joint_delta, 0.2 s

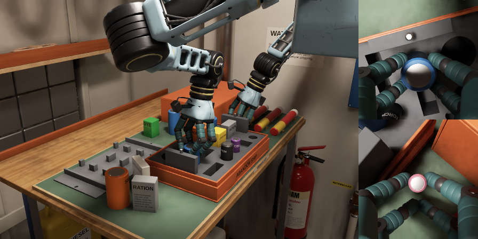R joints 65 69 -118 115 -149 28 -51, 374 -233 958, 34 28 -90, 65 -76 1, 13, tips 18 -15 130, 19 14 130, -19 6 128, -19 -6 128. L joints 64 27 -104 109 -124 87 74, 344 90 1001, 5 20 -98, 97 -26 0, 22, tips 19 19 130, 19 -19 130, -19 -19 131, -19 20 131. Torso joints 939. Base. Camera -77 761 1382, 53 -77 -36, -83 -56 -1

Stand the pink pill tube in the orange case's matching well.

R499499500499500500500487t500511496i500483493m500491495r500509495 L495498497494494493500506t500504500i500496500m500496500r500504500 B500500500
